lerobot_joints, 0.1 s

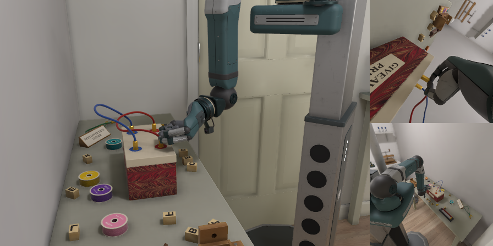R joints -78 82 101 -81 -83, 212 564 937, 74 63 -23, -65 76 -4, 0, tips 18 37 107, 19 52 108, 7 45 63. Torso joints 870. Base. Camera -278 1175 1241, 52 -79 -32, -84 -55 -2
{"j1.pos": -78.0, "j2.pos": 82.4, "j3.pos": 100.5, "j4.pos": -80.8, "j5.pos": -83.4, "grip.pos": 0, "thumb_x.pos": 17.7, "thumb_y.pos": 36.8, "thumb_z.pos": 106.6, "index_x.pos": 19.1, "index_y.pos": 51.8, "index_z.pos": 107.9, "middle_x.pos": 6.8, "middle_y.pos": 44.6, "middle_z.pos": 62.9, "t1.pos": 870.4, "forward.pos": 0.0, "left.pos": 0.0, "turn_left.pos": 0.0}

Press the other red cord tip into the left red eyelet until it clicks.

{"j1.pos": -77.9, "j2.pos": 84.1, "j3.pos": 99.0, "j4.pos": -80.3, "j5.pos": -83.5, "grip.pos": 0, "thumb_x.pos": 19.7, "thumb_y.pos": 53.3, "thumb_z.pos": 96.3, "index_x.pos": 22.5, "index_y.pos": 36.7, "index_z.pos": 96.9, "middle_x.pos": 6.8, "middle_y.pos": 44.4, "middle_z.pos": 63.0, "t1.pos": 869.3, "forward.pos": 0.1, "left.pos": 0.0, "turn_left.pos": 0.0}
